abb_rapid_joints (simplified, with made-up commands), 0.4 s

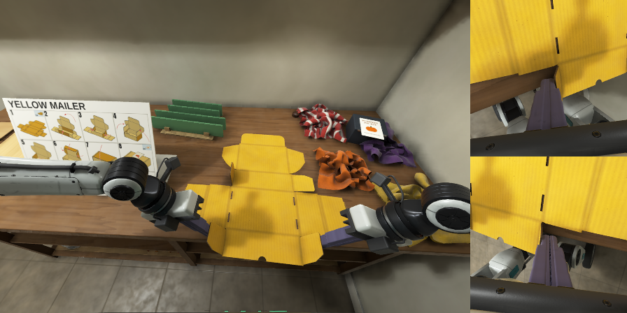R joints 68 86 -97 135 87 -49 49, 285 -219 42, 4 45 -89, -10 -88 -46, 0. L joints 84 51 -110 127 81 -47 69, 315 73 41, -5 -46 -89, -10 -88 46, 0. Torso joints 378. Base. Head 0 49. Camera 148 0 534, 66 0 -75, 0 -100 0
T_ROB_R: MoveAbsJ [68.2,86.0,-96.6,134.8,86.7,-49.4,49.2], v10, fine, tool0;
T_ROB_R: g_MoveTo 0.0;
T_ROB_L: MoveAbsJ [83.8,50.7,-109.7,127.3,81.3,-47.2,68.8], v10, fine, tool0;
T_ROB_L: g_MoveTo 0.0;
Set_torso [377.8];
Set_base [0.0,0.0,0.0];
Set_head [0.1,48.7];

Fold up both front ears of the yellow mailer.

T_ROB_R: MoveAbsJ [72.9,70.2,-99.2,138.0,72.8,-57.0,74.7], v200, fine, tool0;
T_ROB_R: g_MoveTo 5.0;
T_ROB_L: MoveAbsJ [84.5,34.4,-107.8,124.8,75.1,-54.2,86.9], v200, fine, tool0;
Set_base [-0.1,0.1,0.0];
Set_head [0.2,48.7];
